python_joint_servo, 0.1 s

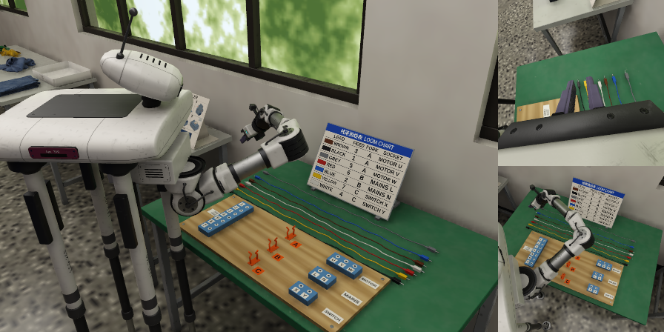R joints -14 111 -95 99 -41 44 -44, 344 565 285, -54 46 -70, 65 76 1, 21. Torso joints 675. Base. Camera 608 -1119 1080, -13 87 -48, 99 12 -5
arm.servo_j([-0.241, 1.935, -1.662, 1.731, -0.709, 0.773, -0.762])
arm.gripper.move(0.021)
torso.move(0.675)
base.move(0.000, 0.000, 0.000)

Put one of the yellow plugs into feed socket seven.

arm.servo_j([-0.242, 1.931, -1.666, 1.732, -0.714, 0.771, -0.762])
